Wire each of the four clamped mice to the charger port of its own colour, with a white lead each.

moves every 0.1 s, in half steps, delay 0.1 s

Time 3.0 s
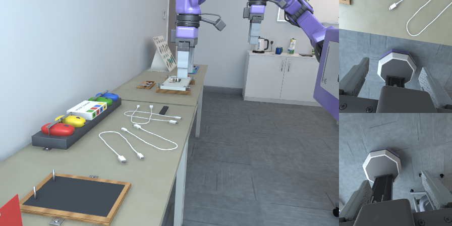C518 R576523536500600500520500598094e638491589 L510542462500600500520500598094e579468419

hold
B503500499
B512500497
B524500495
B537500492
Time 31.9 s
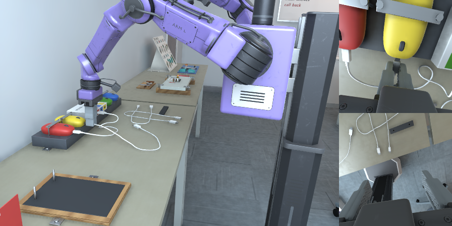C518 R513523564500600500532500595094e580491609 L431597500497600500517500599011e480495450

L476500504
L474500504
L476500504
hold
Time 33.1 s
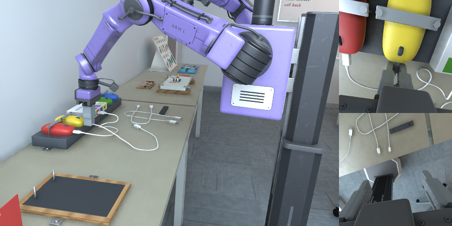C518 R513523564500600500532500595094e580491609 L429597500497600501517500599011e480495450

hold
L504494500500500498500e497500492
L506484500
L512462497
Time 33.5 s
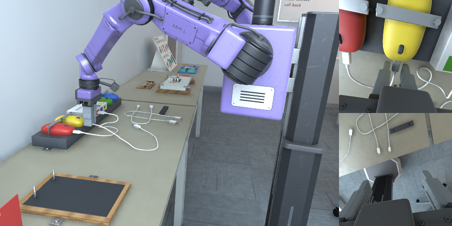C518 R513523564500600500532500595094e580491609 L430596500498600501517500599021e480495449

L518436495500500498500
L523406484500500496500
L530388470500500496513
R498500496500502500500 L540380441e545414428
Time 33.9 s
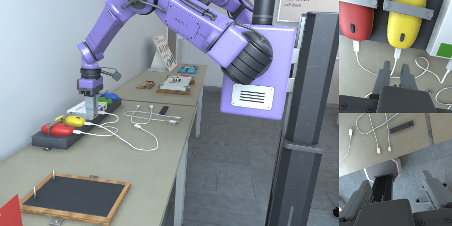C518 R513523564500600500532500595094e580491609 L434583498499600501517499599035e484485445

R489500491500504500492 L547382412500500498535e555410406
R476510480500508500500 L559402381e565416383
R464520469500512500490 L568426360498500498528e574428372
R448542456500516500500 L575458348
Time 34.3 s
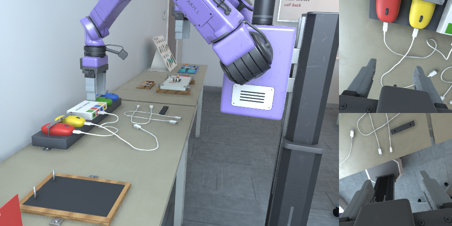C518 R510524561500600500535500593077e577489608 L443565480499600501517499599092e495470426

R436562447500520500490 L575480348
R427586441500524500500 L570494360
R423602440500524502491e410500477 L559500381
R423612438500526502500e404508473 L545502412
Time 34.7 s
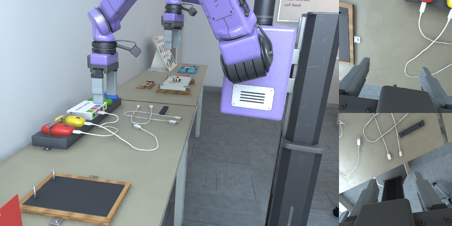C518 R498537552501600500547499588058e564486604 L455562456499600501517499599092e508465406

R423614440500526502490e399516468 L530502442
R421616440500526502500e399518460 L516500469
R421616438498524502490e398524454
R421616438498524502500e400530447
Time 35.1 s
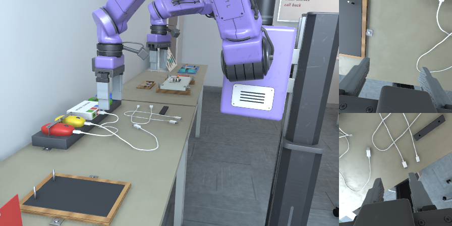C518 R485557541501600501560499580038e546489597 L459562449500600500517500599092e513465400

R423616438498524502493e403538443
R429614443500524504500e411546443
R438612449500522504496e422550446
R453600461500516502500e439548457
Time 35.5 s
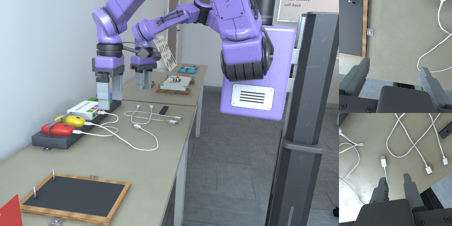C518 R473576531501600501571499571027e530496587 L459562449500600500517500599092e513465401

R466584473498512502500e455542467
R481562485e473534482
R491540493
R496520498
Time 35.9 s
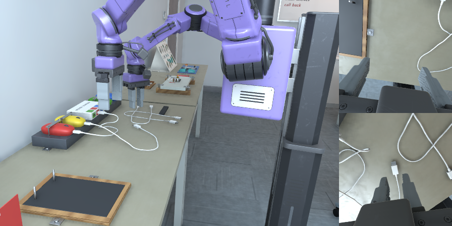C518 R468589527501600500574500567027e524503582 L459562449500600500517500599092e513464401

hold
hold
hold
R504506498
R506512494
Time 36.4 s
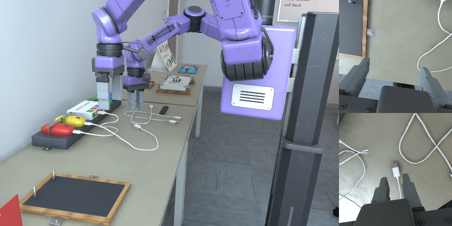C518 R468590527500600500574500567027e523503582 L459562449500600500517500599092e513464401

R511526489
R513538485500498500500
R515554485e487522491
R511562487e485530491
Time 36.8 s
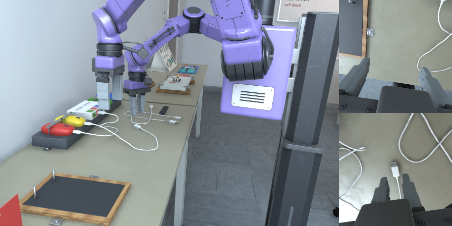C518 R470596525500600500574500568027e522505581 L459562449500600500517500599092e513464401

R508562493e485534493
R502554498e488534495
R500540500
R500526500
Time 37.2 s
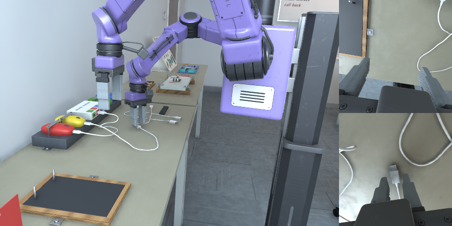C518 R471606524500600500574500568027e520511580 L459562449500600500517500599092e513464401

R500512500
hold
hold
R500500500500500500473
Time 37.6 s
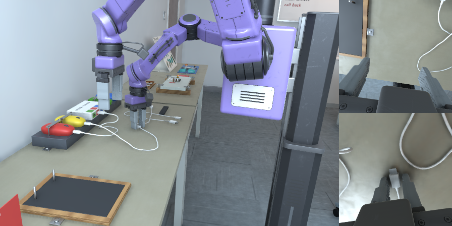C518 R471607524500600500574500568027e519512579 L459562449500600500517500599092e513464401

hold
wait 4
R502492500
R500482500
R498462502500498500500
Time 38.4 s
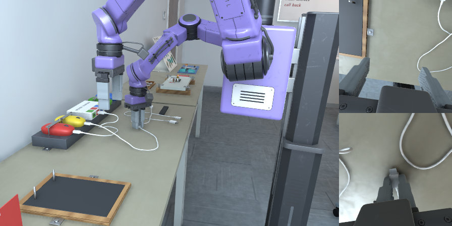C518 R471607524500600500574500568015e520511580 L459562449500600500517500599092e513464401

R494446506500496500500
R479432520502484502500e515476515
R461428537502470500500e515486519
R428436562502450502500e509508519
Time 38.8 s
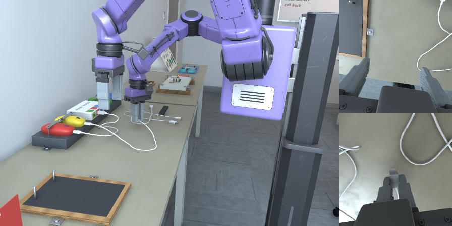C518 R469597526499600500570500572015e522507582 L459562449500600500517500599092e513464401

R406454581502434502500e501528514
R399480590502428502500e492546507
R404502586502430502500
R425522568502444502500
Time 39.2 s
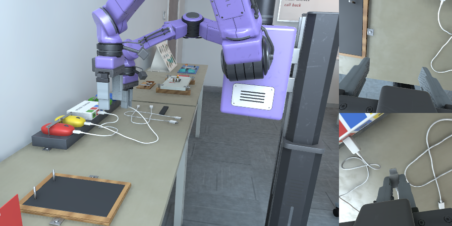C518 R454590539499600500539500592015e521513583 L459562449500600500517500599092e513464401

R447530546500462504500
R470532524500480504500
R485526509
R488516503
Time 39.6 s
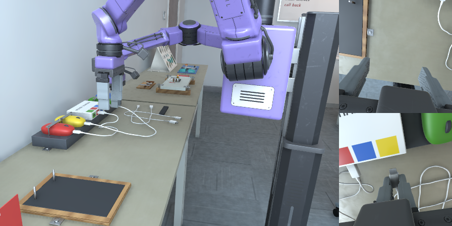C518 R445595547498600500518500598015e519518581 L459562449500600500517500599092e513464401

R486510503
R484504503
R486502503
hold
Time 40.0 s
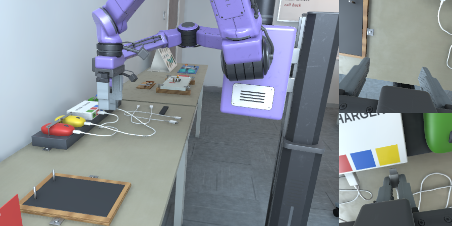C518 R442596547497600500517500598015e518520579 L459562449500600500517500599092e513464401

hold
hold
R498498500500498500500
R494498500
R492498501
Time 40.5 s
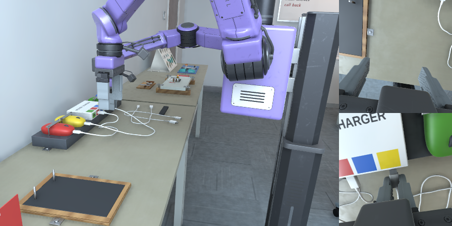C518 R441596548497600500517500599015e518520579 L459562449500600500517500599092e513464401

R490500501
R486500501
R480498504
R476500504500500500500
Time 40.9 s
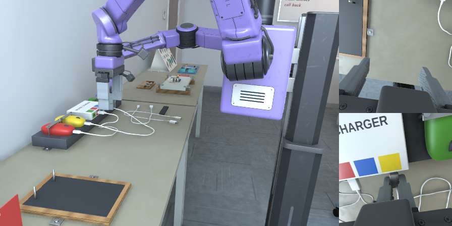C518 R440596548498600500517500599015e517521577 L459562449500600500517500599092e513464401

R472500506
R474500506
hold
R490500503e503504508
